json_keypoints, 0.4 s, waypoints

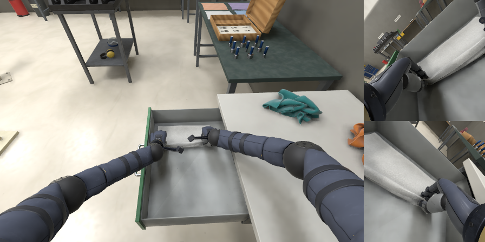R 652 -121 670, 5 0 -100, 100 5 5, 1, tips 20 38 124, 23 55 127, 4 52 124, -13 52 122, -29 54 110. L 642 94 671, 27 1 -96, -96 1 -27, 3, tips 8 -38 124, 18 -53 126, 4 -59 127, -13 -53 123, -29 -54 110. Base. Head 0 48. Camera 129 0 1416, 67 0 -74, 0 -100 0
{"right": {"points": [646.1, -121.1, 789.4, 642.0, -121.3, 669.1, 662.6, -120.3, 670.1], "thumb": [20.3, 38.0, 124.4], "index": [23.3, 55.0, 126.9], "middle": [4.5, 52.4, 124.1], "ring": [-12.6, 51.6, 121.6], "little": [-29.0, 53.6, 110.2]}, "left": {"points": [609.6, 93.1, 786.5, 631.3, 94.4, 668.0, 653.5, 94.2, 674.3], "thumb": [8.5, -38.2, 124.1], "index": [17.8, -53.4, 125.7], "middle": [4.3, -59.1, 127.0], "ring": [-13.2, -52.6, 122.5], "little": [-28.7, -53.9, 110.2]}, "base": [0.0, 0.0, 0.000], "head": [0.000, 0.839]}

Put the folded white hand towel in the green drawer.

{"right": {"points": [639.8, -120.7, 809.4, 616.5, -122.9, 688.5, 671.5, -120.3, 690.4], "thumb": [14.9, 22.5, 124.1], "index": [20.4, 71.3, 125.1], "middle": [4.1, 70.1, 125.0], "ring": [-12.6, 70.4, 121.3], "little": [-27.4, 71.5, 109.3]}, "left": {"points": [605.3, 92.6, 808.5, 607.6, 94.6, 685.3, 662.1, 94.3, 699.1], "thumb": [16.0, -21.2, 124.2], "index": [21.6, -72.1, 124.7], "middle": [3.9, -70.5, 125.3], "ring": [-12.2, -71.4, 121.1], "little": [-27.6, -72.9, 108.7]}, "base": [0.0, 0.0, 0.001]}
